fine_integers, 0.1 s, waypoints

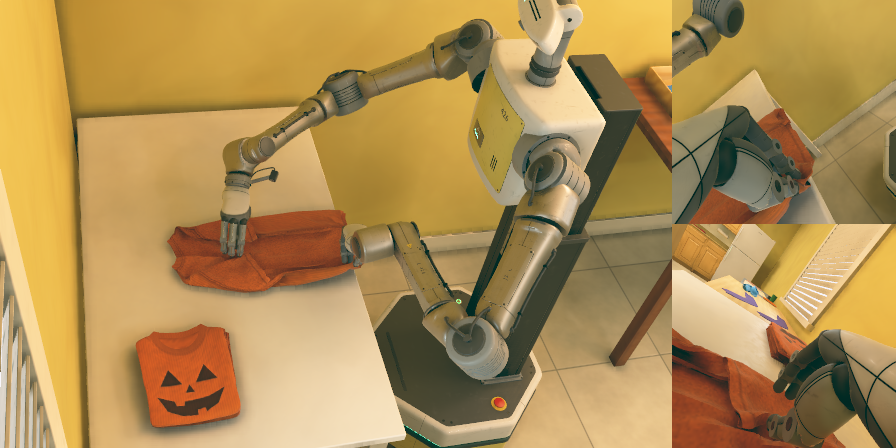R 700 -16 832, 10 41 -91, 24 87 42, 25, tips 15 31 134, 25 71 135, 6 73 135, -11 72 131. L 418 59 839, 0 -7 -100, 3 100 -7, 0, tips 17 -43 134, 26 -54 136, 5 -52 135, -11 -51 131. Base. Camera 932 1303 2365, -23 -65 -72, -97 21 12
70047,-1592,83223,4050,29940,6645,2497,1539,3097,13351,2468,7121,13489,631,7308,13500,-1119,7233,13144,41835,5933,83896,472,31366,-1039,0,1721,-4269,13448,2557,-5361,13557,505,-5201,13509,-1126,-5139,13137,0,0,0

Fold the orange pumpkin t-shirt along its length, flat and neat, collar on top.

70246,-1571,82526,3160,29408,8710,1974,1539,3797,13151,2467,6721,13389,631,7008,13400,-1122,7214,13147,41828,5920,83894,463,31453,-1148,49,2175,-8028,11422,1859,-3053,12353,546,-4108,12873,-1127,-5083,13131,15,-3,0
